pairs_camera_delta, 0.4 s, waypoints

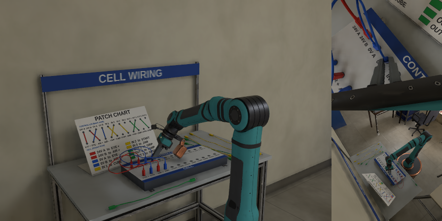R -60 240 1639, -53 84 12, -16 -23 96, 11. Camera 694, -2 -97 -24

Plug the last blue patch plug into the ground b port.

position x=+0 y=+0 z=+0 rotation rx=-0.1 ry=+0.0 rz=+0.0 grip=+16
